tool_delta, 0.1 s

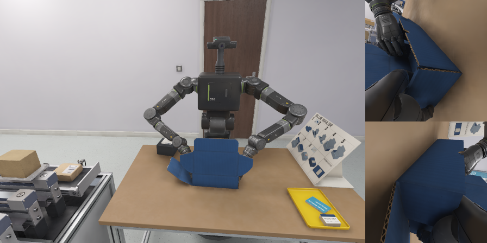R 47 693 903, -13 58 -81, 99 0 -15, 0, tips 16 33 123, 21 45 124, 4 45 124, -12 46 121, -28 49 110. L 276 700 888, -3 87 -49, 99 -5 -16, 24, tips 15 -38 123, 21 -79 125, 4 -76 125, -13 -74 122, -27 -74 109. Base. Camera 727, -1 37 93, 100 3 0

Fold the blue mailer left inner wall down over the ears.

R504498504500499500500t503524491i498486493m501491494r500499499l500500500 L500499500500500500483t503476489i499515497m501509497r500503499l500499500 B500500500
